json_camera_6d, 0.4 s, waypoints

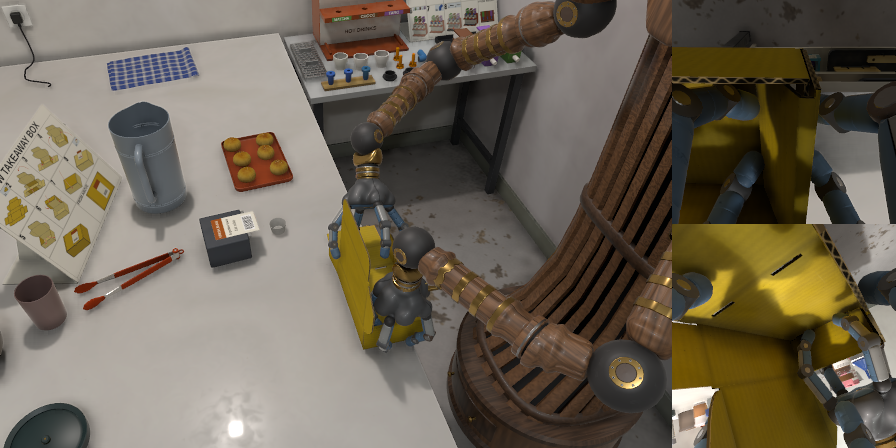R 83 68 1379, 2 100 -5, 34 -6 -94, 153, tips 0 -86 179, 87 1 179, 0 86 179, -87 1 179. L 135 248 1276, -5 72 69, 86 39 -33, 57, tips 0 38 177, 40 0 177, -1 -39 178, -36 0 177. Base. Camera 1836, 0 -72 -69
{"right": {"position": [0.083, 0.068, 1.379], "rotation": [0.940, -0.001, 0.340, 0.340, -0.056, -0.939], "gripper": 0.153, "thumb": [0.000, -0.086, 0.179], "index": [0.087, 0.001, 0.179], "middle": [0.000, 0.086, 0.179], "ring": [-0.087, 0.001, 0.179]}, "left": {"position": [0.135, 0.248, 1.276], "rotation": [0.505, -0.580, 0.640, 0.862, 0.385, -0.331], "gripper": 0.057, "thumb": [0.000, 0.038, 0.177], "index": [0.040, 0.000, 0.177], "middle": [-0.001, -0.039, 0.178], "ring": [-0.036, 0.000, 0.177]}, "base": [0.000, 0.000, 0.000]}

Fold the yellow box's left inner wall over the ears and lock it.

{"right": {"position": [0.084, 0.072, 1.383], "rotation": [0.943, -0.004, 0.332, 0.330, -0.080, -0.940], "gripper": 0.168, "thumb": [0.000, -0.100, 0.177], "index": [0.085, 0.000, 0.179], "middle": [0.000, 0.087, 0.178], "ring": [-0.084, 0.000, 0.179]}, "left": {"position": [0.136, 0.250, 1.272], "rotation": [0.505, -0.596, 0.624, 0.860, 0.404, -0.311], "gripper": 0.038, "thumb": [0.000, 0.035, 0.177], "index": [0.034, 0.000, 0.177], "middle": [0.000, -0.032, 0.176], "ring": [-0.033, 0.000, 0.177]}, "base": [0.000, 0.000, 0.000]}
